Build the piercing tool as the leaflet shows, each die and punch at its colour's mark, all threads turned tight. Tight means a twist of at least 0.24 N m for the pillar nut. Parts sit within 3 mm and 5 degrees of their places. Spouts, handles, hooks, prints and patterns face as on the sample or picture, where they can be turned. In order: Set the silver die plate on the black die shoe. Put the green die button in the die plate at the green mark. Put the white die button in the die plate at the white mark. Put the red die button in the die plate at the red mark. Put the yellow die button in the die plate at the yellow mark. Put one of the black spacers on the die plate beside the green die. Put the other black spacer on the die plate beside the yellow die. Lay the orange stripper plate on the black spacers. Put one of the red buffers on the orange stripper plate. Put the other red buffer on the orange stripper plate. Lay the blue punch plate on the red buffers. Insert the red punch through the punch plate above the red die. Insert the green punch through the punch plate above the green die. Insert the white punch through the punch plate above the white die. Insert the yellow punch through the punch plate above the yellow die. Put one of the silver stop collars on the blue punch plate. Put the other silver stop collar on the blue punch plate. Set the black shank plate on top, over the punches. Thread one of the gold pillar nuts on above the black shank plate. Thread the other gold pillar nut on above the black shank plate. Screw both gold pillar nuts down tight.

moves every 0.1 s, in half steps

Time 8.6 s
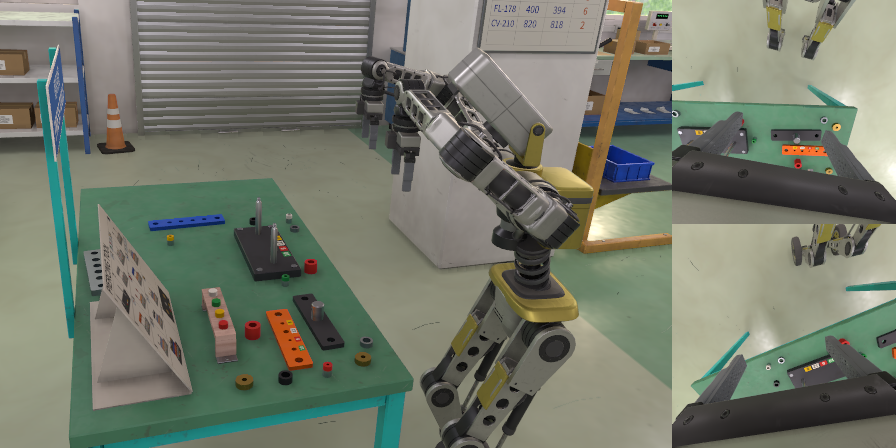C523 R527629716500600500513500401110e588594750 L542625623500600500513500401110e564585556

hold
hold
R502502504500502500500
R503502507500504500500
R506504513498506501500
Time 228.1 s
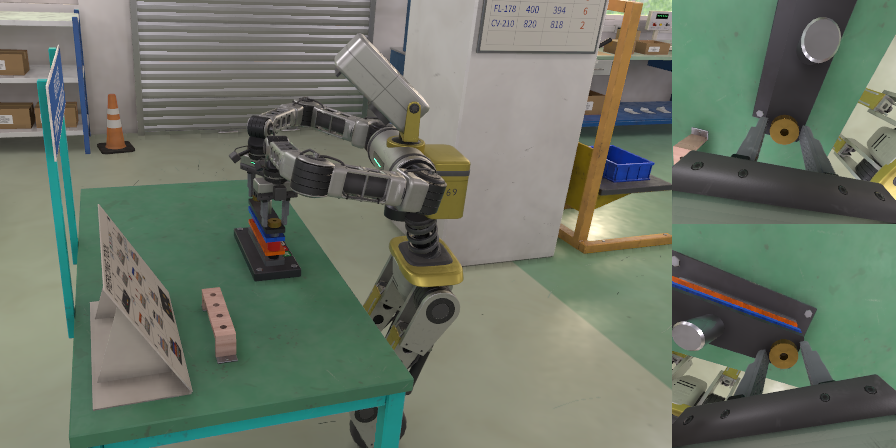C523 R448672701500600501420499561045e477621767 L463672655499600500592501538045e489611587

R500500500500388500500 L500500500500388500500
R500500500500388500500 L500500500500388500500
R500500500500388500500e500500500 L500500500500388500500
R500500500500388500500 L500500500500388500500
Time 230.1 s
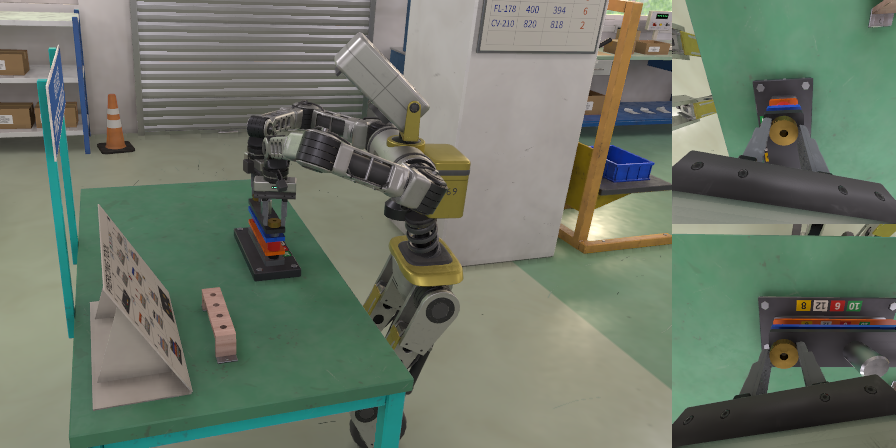C523 R448672701500600499553499416036e477624767 L463672655500600499400500495036e491598591

L500500500500500500492
R498500501500524500500e499494498 L500500500500526500500
R498500501500568500500 L500500500500570500500
R498500501500600500500 L500500500500600500500
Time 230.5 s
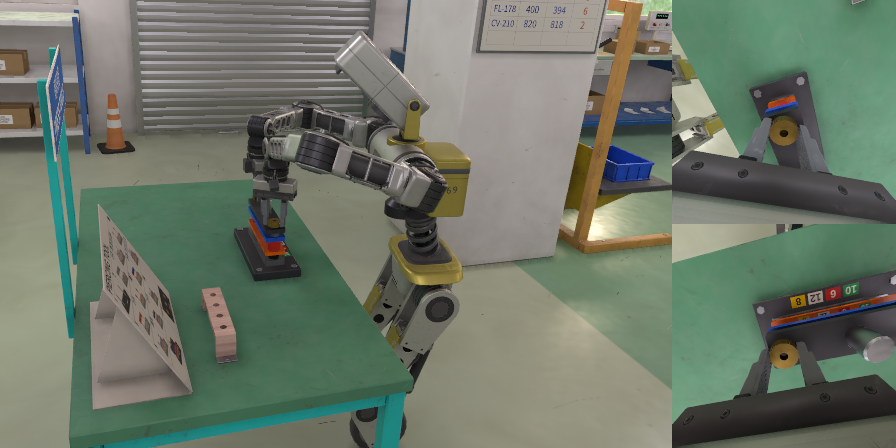C523 R448672701500600499524499403036e477624768 L463672655500600499404500528036e491599591

R498500501500612500500e502494499 L500500500500610500500
R498500501500614500500 L502500499500612500500e499522494
R498500501500614500500 L502500499500612500500
R498500501500614500500 L502500499500612500500
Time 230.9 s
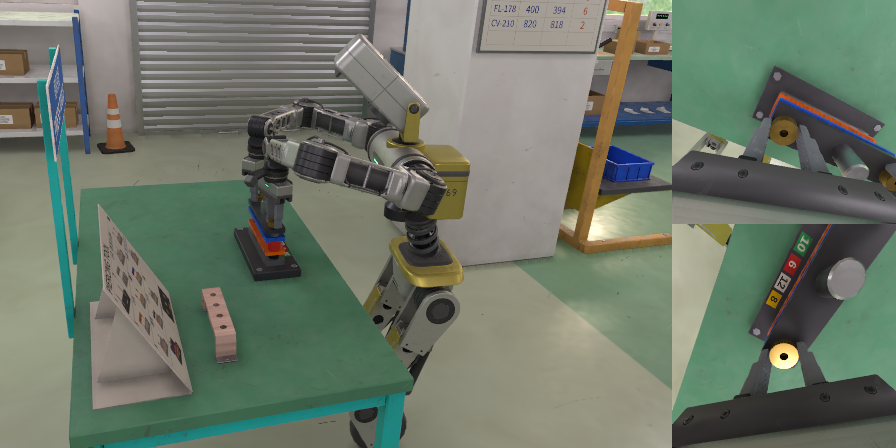C523 R448672701500600499445499417036e477622768 L463672655500600500456500590036e490604589

R498500501500614500500 L502500499500612500500
R498500501500614500500 L502500499500612500500
R498500501500614500500 L502500499500612500500
R498500501500614500500 L502500499500612500500
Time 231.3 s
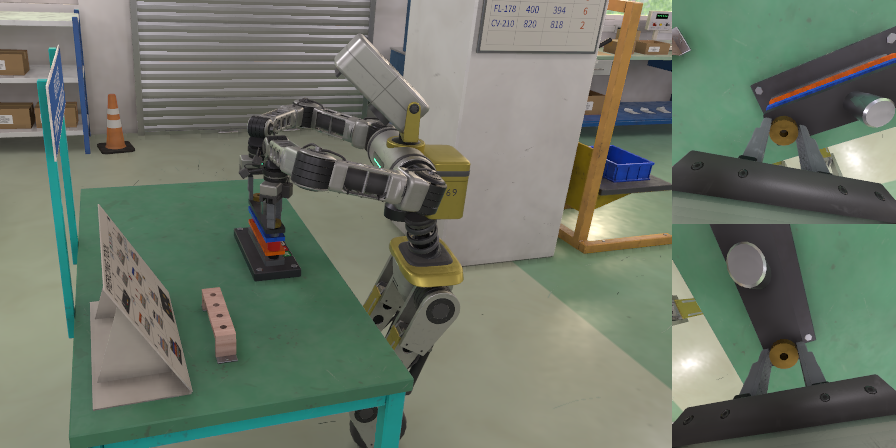C523 R448672701499600500403499475036e477622768 L463672655499600500526500596036e489608588

R498500501500612500500e498494496 L501500497500612500500
R498500501500612500500 L501500497500614500500
R498500501500614500500 L501500497500612500500
R498500501500614500500 L501500497500612500500
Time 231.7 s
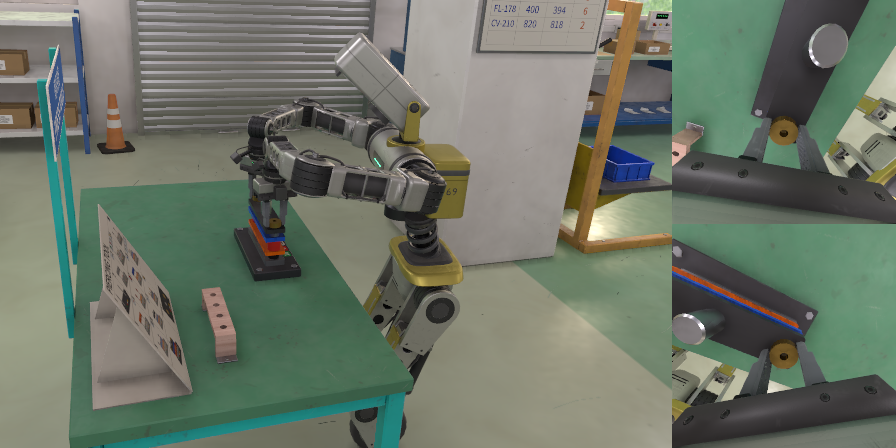C523 R448672701499600500416499554036e477622767 L463672655500600500589500545036e488612588

R498500501500614500500e500492500 L501500497500612500500e502506495
R498500501500614500500 L501500497500612500500
R498500501500614500500 L501500497500612500500
R498500501500614500500 L500500496500612500500
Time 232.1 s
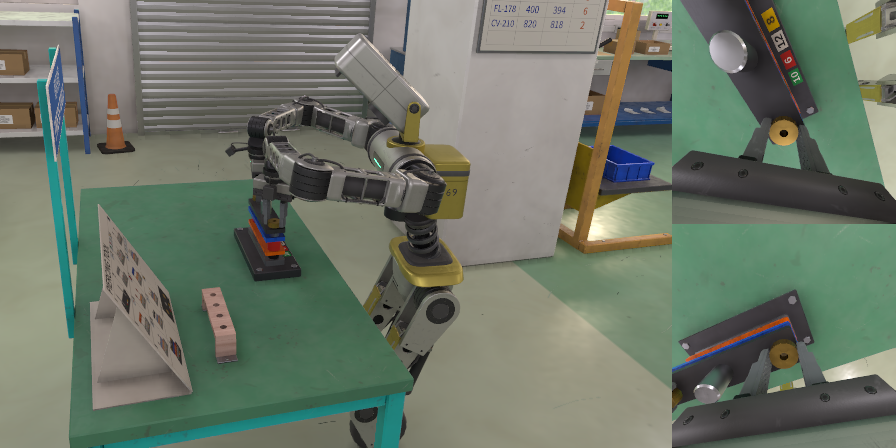C523 R448673701500600501484499599036e477621767 L464673655500600501593500464036e488614587

R498500501500614500500 L500500496500612500500
R498500501500614500500e503488501 L498500496500612500500
R498500501500614500500 L498500496500612500500
R498500501500612500500 L499500498500612500500e499506498
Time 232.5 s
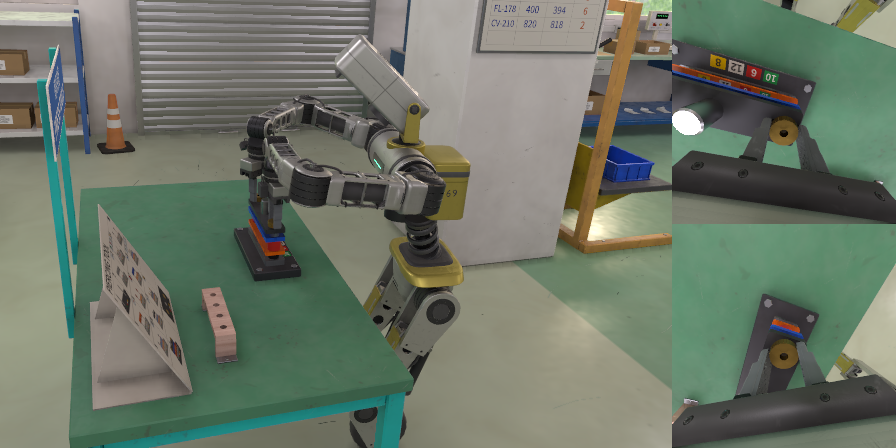C523 R448673701500600500570499571036e477619767 L464673655501600500527500404036e488617587

R498500501500612500500 L499500498500612500500
R498500501500614500500 L499500498500612500500
R498500501500614500500 L499500498500612500500
R498500501500588500500 L499500498500588500500
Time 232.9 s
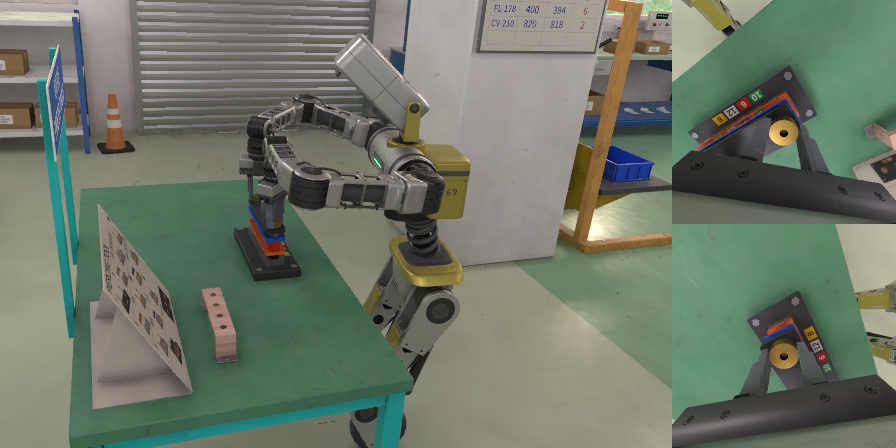C523 R448673701501600500600499498036e477618767 L464673655501600500449500414036e487619587

R498500501500544500500 L499500498500544500500
hold
hold
R498500501500500500510 L500500500500498500510
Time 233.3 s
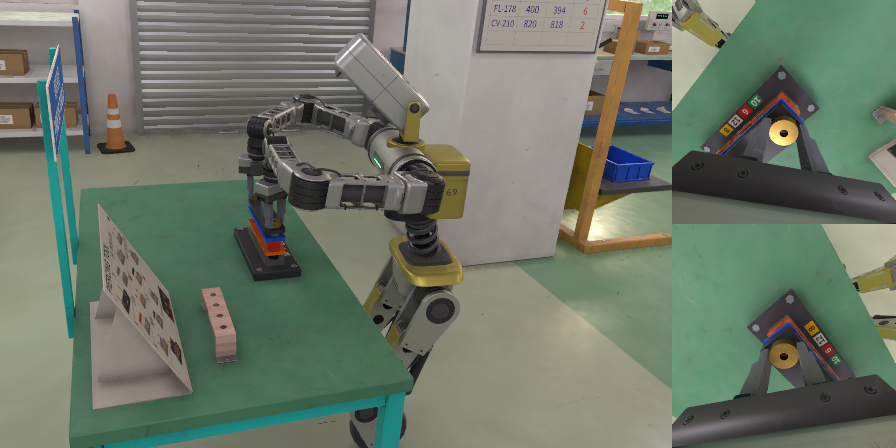C523 R448673701501600500599499487039e477618767 L464673655501600500439500421041e487619587

R498500501500500500509 L500500500500498500509
R500500500500492500500 L498500501500492500500
R502500499500454500500 L500500500500454500500
R502500499500412500500 L500500500500412500500
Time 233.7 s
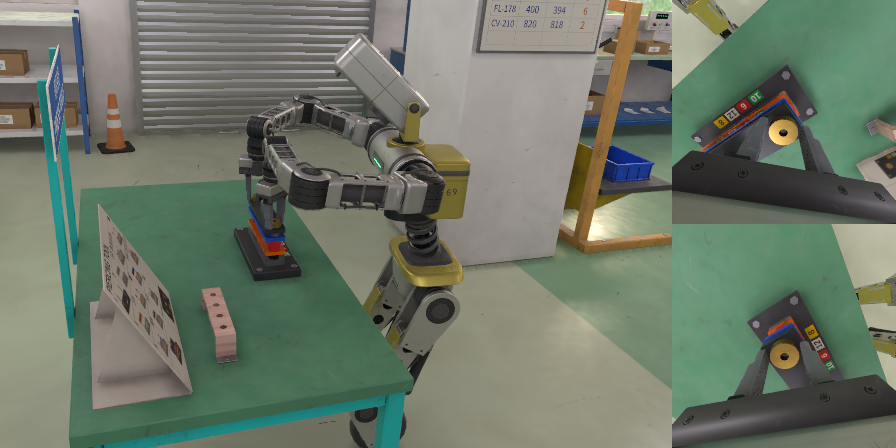C523 R448673701500600500599500510045e477619767 L464673655501600500459500409045e487619587

R500500500500392500500 L500500500500392500500e503488496
R500500500500388500500 L500500500500388500500
R501500502500388500500 L500500500500388500500
R500500500500388500500 L500500500500388500500
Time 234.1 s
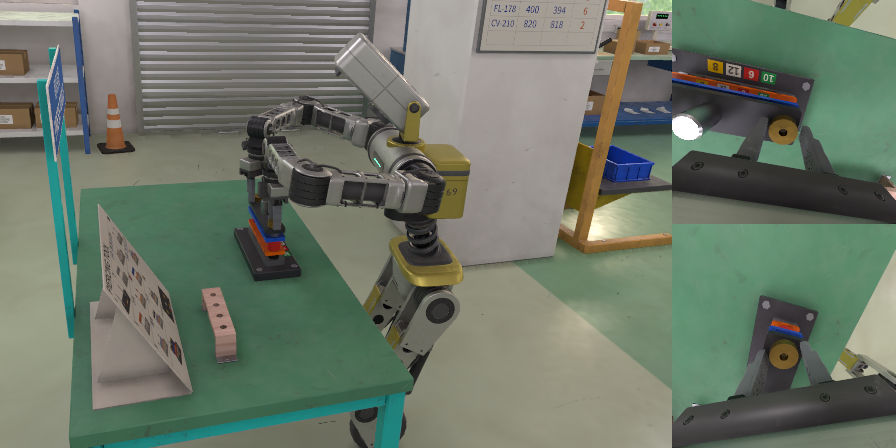C523 R448673701500600500568499573045e477620767 L464673655501600500530500405045e487617587

R498500501500388500500e500498500 L500500500500388500500e504486498
R500500500500388500500 L500500500501388502500
R500500500500388500500 L500500500500388500500
R500500500500388500500 L500500500500388500500
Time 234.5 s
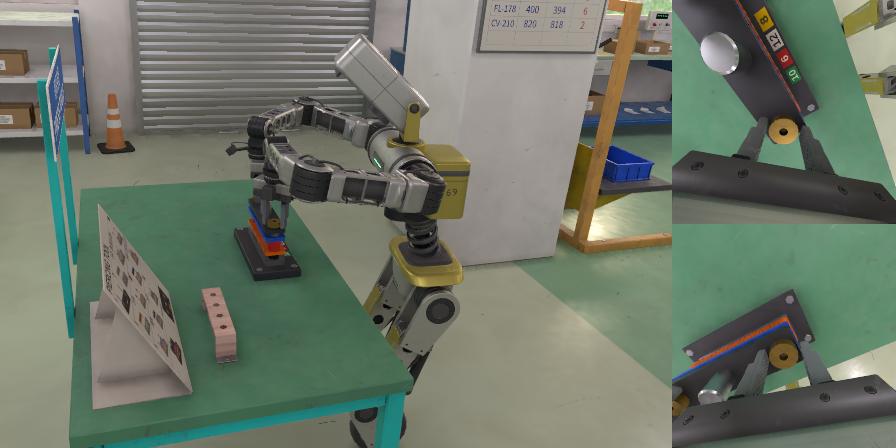C523 R448673702500600501492499600045e477620767 L464673655500600501591500458045e488615587

R500500500500388500500 L498500501500388500500
R500500500500388500500 L500500500500388500500
R500500500500388500500e501500502 L500500500500388500500e504480503
R500500500500388500500 L500500500500388500500
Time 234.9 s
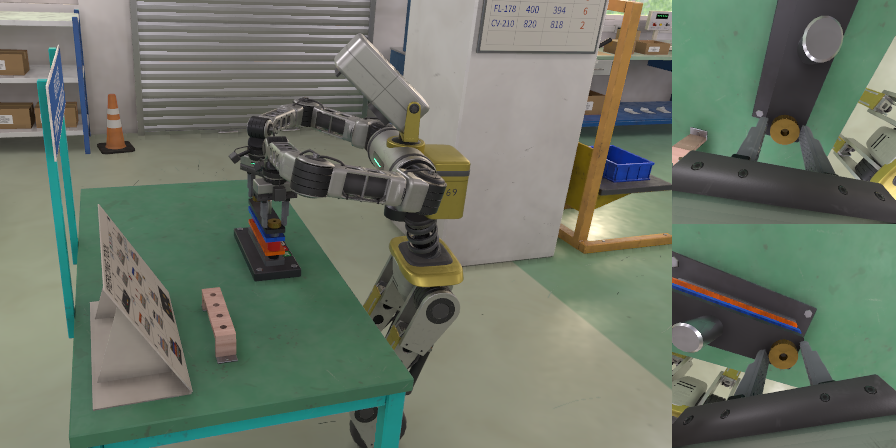C523 R448673702499600501415499553045e477622767 L463673655500600500588500548045e488612587

R500500500500386500500 L500498500500388500500
R500500500500386500500 L500500500500388500500
R500500500500388500500 L500500500500388500500
R500500500500388500500e499500498 L500500500500388500500
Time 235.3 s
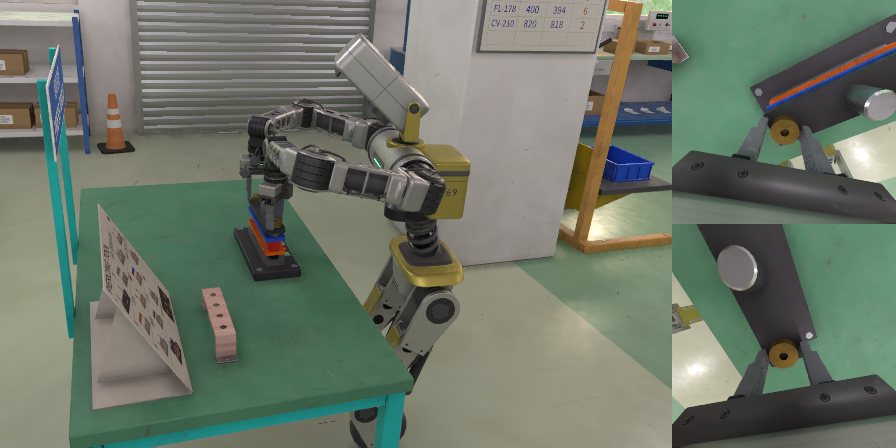C523 R448673701499600500402499482045e477623767 L463673655500600500534500594045e489609588

R500500500500388500500 L500500500500388500500
R500500500500388500500 L500500500500388500500
R500500500500388500500 L500500500500388500500
R500500500500388500500 L500498500500388500500e506476508
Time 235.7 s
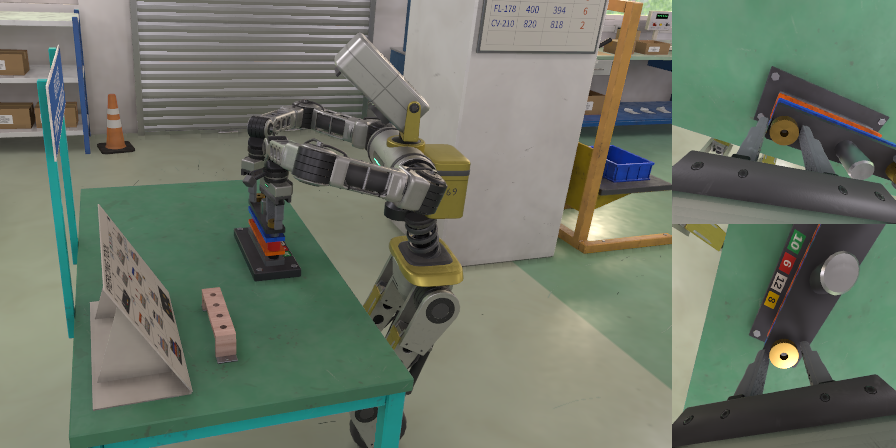C523 R448672701499600499456499410045e477623768 L463673655500600500444500583045e489606589

R500500500500388500500e500500500 L502500499500388500500
R500500500502388499500 L500500500500388500500
R500500500500388500500 L500500500500388500500
R500500500500396500500 L500500500500394500500
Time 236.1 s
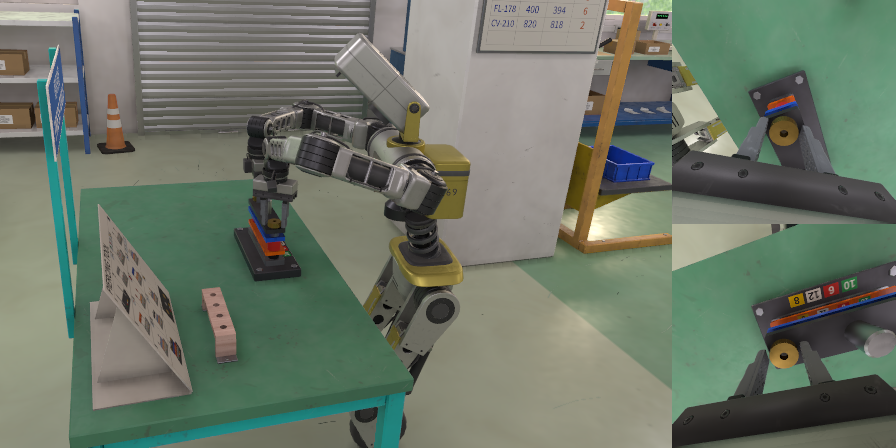C523 R448673701500600499536499407045e477624767 L463673655500600500401500515045e491601591

R500500500500434500500 L501500502499434498500
R500500500500476500484 L500500500500476500484
R500500500500496500500 L500500500500496500500
hold
hold
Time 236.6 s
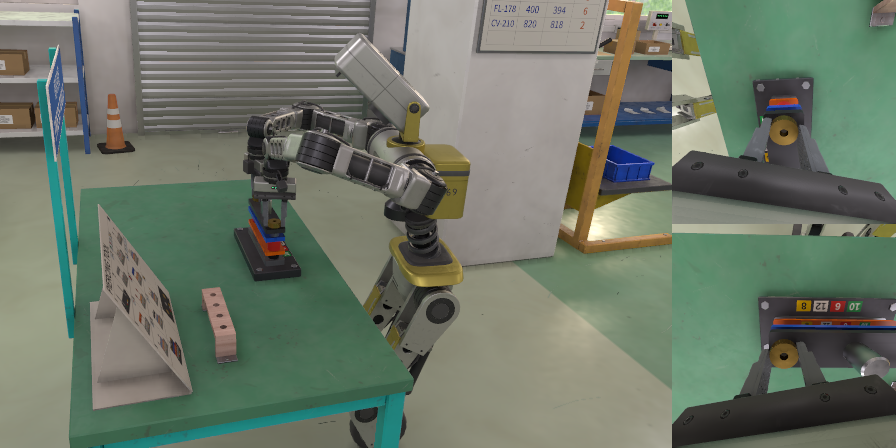C523 R448673701500600499554499416036e477625767 L463673655500600500400500495035e491599591

R498500501500508500492 L502500499500508500492
R498500501500546500500e499494498 L502500499500546500500
R498500501500588500500 L500500500500588500500
R498500501500610500500 L500500500500610500500
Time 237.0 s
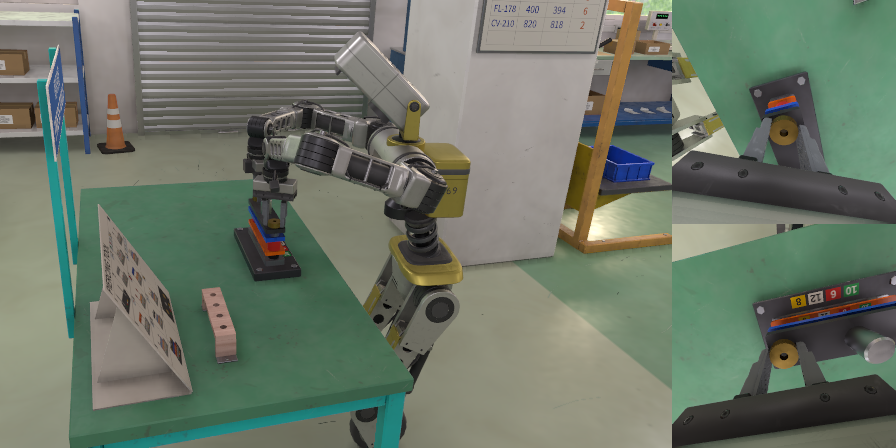C523 R448673701500600499524499403036e477624768 L463673655500600500404500527035e490600591

R498500501500614500500e502490499 L500500500500614500500
R498500501500614500500 L502500499500612500500e498522492
R498500501500614500500 L502500499500612500500
R498500501502614499500 L502500499500612500500
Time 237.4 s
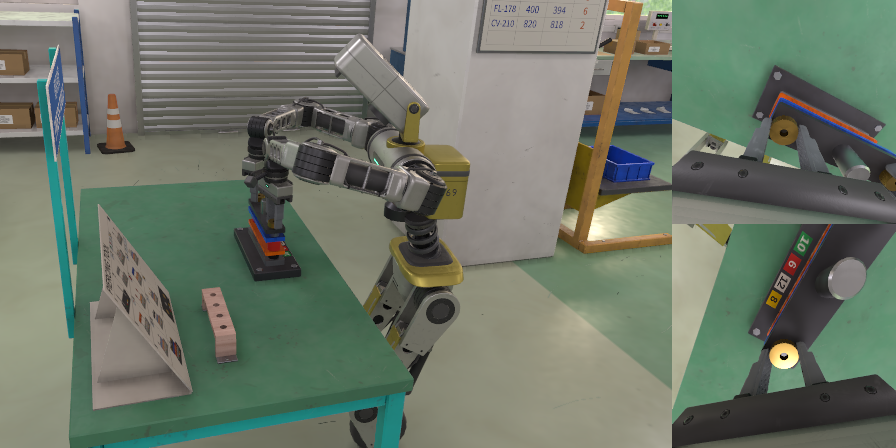C523 R448673701500600499453499411036e477622768 L463673655500600499447500585035e489605589

R498500501500614500500 L502500499500612500500
R498500501500614500500 L501500497500612500500
R498500501500614500500 L501500497500614500500
R498500501500614500500 L501500497500614500500
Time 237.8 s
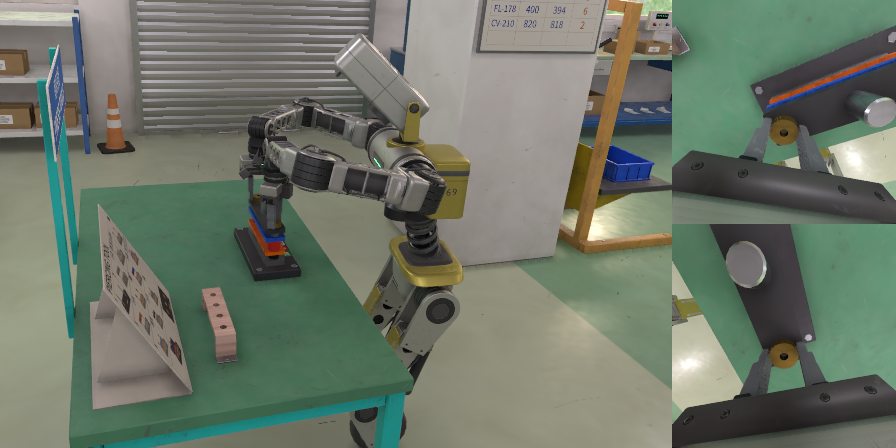C523 R448673701499600500401499485036e477622768 L463673655500600500537500593035e489609588

R498500501500614500500 L501500497500612500500e498512496
R498500501500614500500 L501500497500612500500
R498500501500614500500 L501500497500612500500
R498500501500614500500 L501500497500612500500
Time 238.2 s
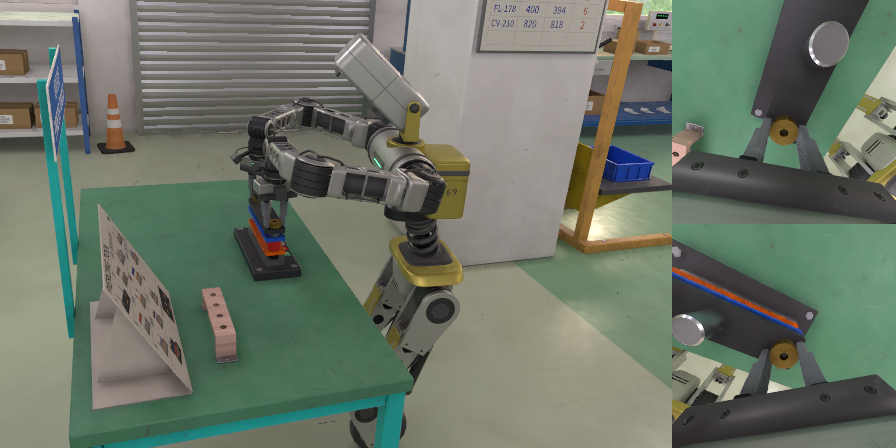C523 R448673701499600500422499563036e477622767 L463673655500600500594500535035e488612587

R498500501500614500500 L501500497500612500500
R498500501500614500500e500492500 L501500497500612500500e500510496
R498500501500614500500 L501500497500612500500
R498500501500614500500 L499500498500612500500
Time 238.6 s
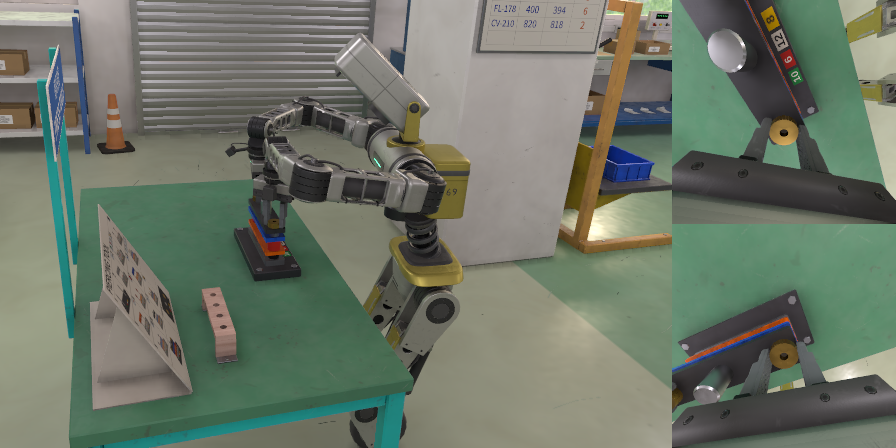C523 R448673701500600501484499599036e477621767 L463673655500600500593500464035e488615587

R498500501500614500500 L499500498500612500500
R498500501500614500500e503490501 L499500498500612500500
R498500501500614500500 L499500498500612500500e501502497
R498500501500612500500 L499500498500612500500
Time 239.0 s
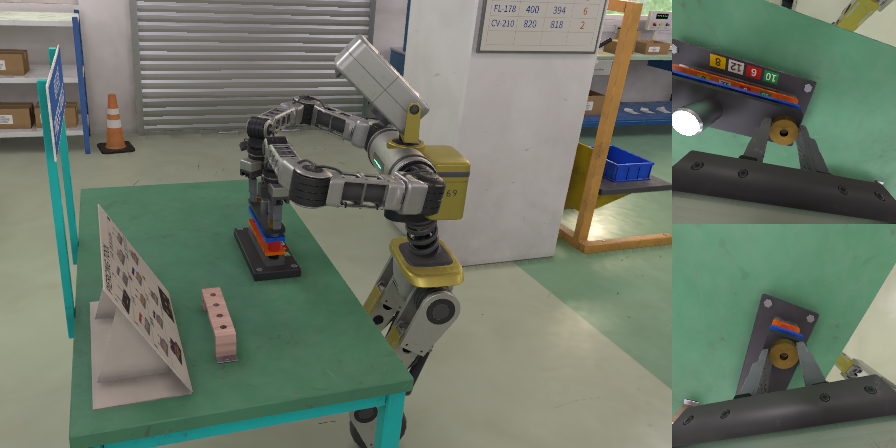C523 R448673701500600501562499578036e477619767 L464673655500600500537500407035e487617587

R498500501500612500500 L499500498500612500500
R498500501500614500500 L499500498500612500500
R498500501500608500500 L499500498500606500500
R498500501500568500500 L499500498500566500500
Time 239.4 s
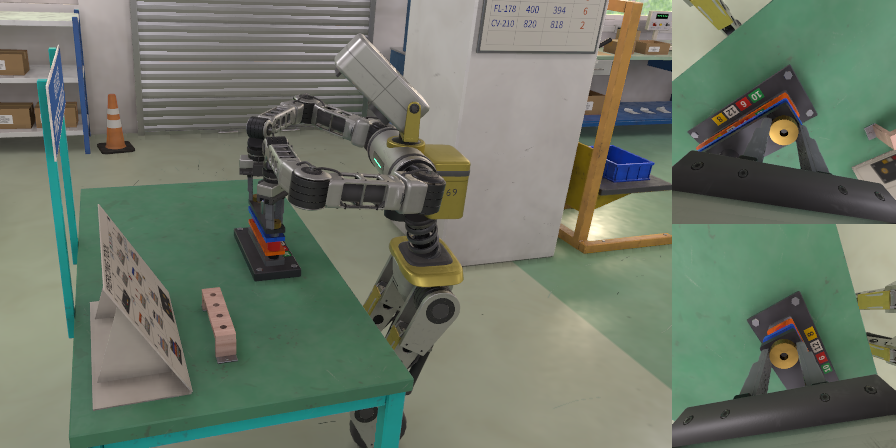C523 R448673701501600500600499498036e477619767 L464673655501600500448500414035e487619587

R498500501500526500500 L499500498500524500500
hold
hold
R498500501500500500510 L499500498500500500510
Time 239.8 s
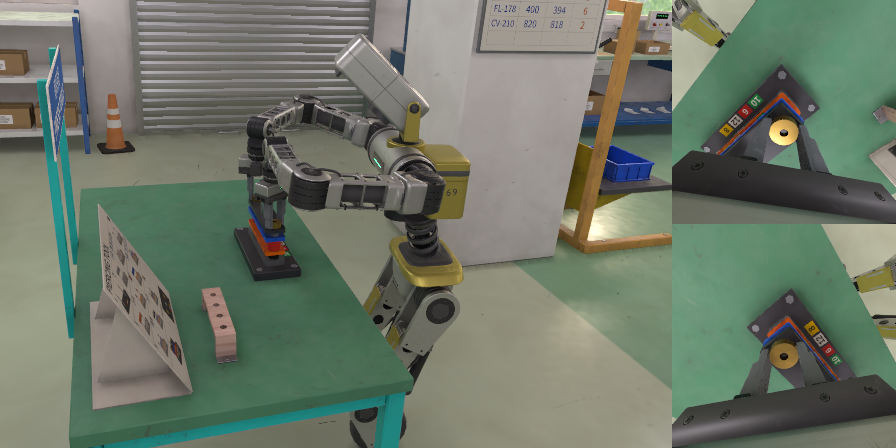C523 R448673701501600500599499487036e477619767 L464673655501600500439500421035e487619587

hold
hold
hold
R502500499500492500500 L501500502500492500500
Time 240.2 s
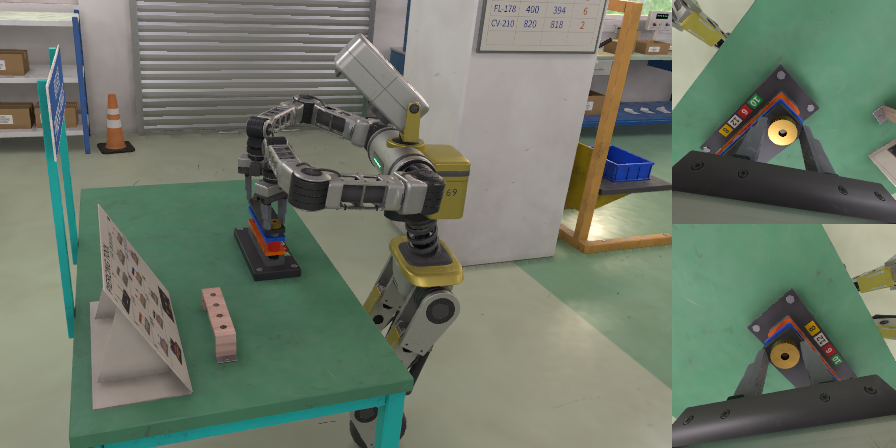C523 R448673701501600500599499487046e477619767 L463673655501600500439500421045e487619587

R502500499500454500500 L501500502500452500500
R500500500500412500500 L501500502500410500500
R500500500500392500500 L500500500500392500500
R500500500500388500500 L500500500500388500500e502488499
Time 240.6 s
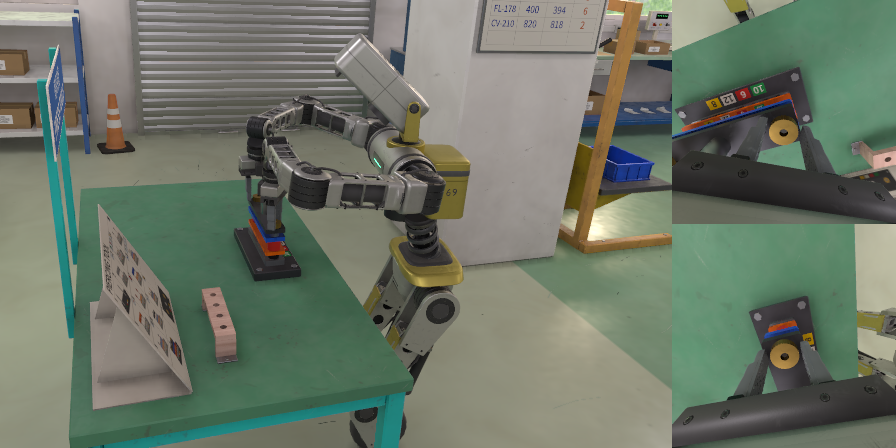C523 R448673701501600500595499530046e477620767 L464673655501600500479500402045e487619587

R500500500500386500500 L500500500500388500500
R500500500500386500500 L500500500500388500500
R500500500500388500500e501500502 L500500500500386500500
R500500500500388500500 L500498500500386500500
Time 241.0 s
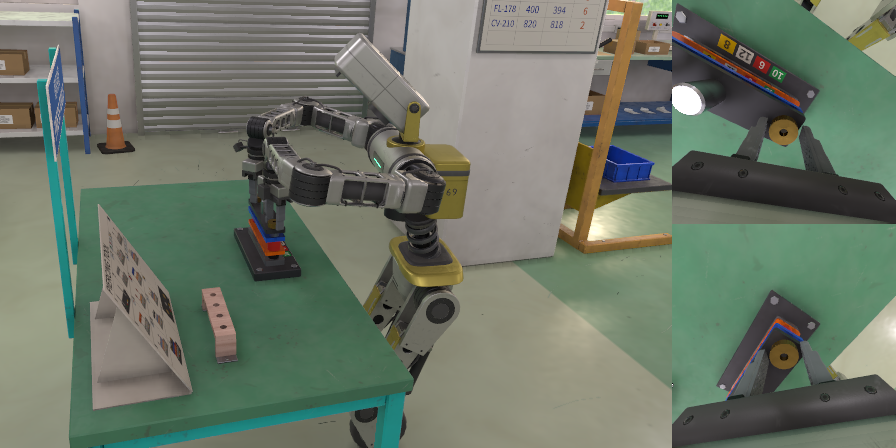C523 R448673701500600501542499591046e477620767 L464673655500600500558500418045e488616587

R500500500500388500500 L500498500500388500500e504484498
R500500500500386500500 L500500500500388500500
R500500500500386500500 L500500500501388502500
R500500500500388500500e501502502 L500500500501388502500
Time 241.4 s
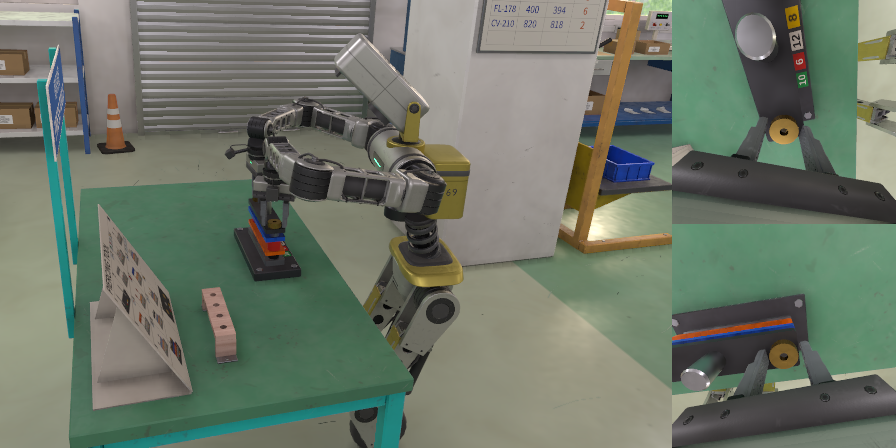C523 R448673701500600501451499587046e477622767 L463673655499600500600501499045e488614587

R500500500499388498500 L500500500500386500500
R500500500499388498500 L500500500500386500500
R500500500500388500500 L500500500500388500500e504482503
R500500500500394500500e501500502 L500500500500396500500
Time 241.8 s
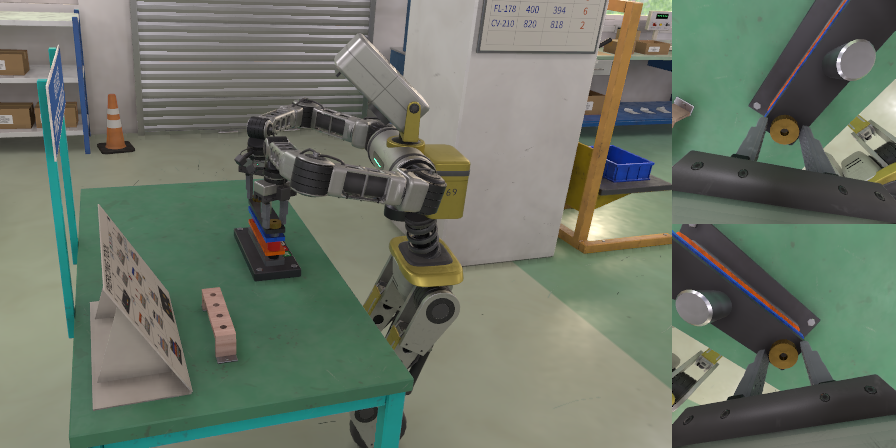C523 R448673701500600500403500523046e477622767 L463673655499600500568501573045e489611588

R500500500500432500500 L500500500500434500500
R498500501500476500484 L500500500500474500484
hold
L499500498
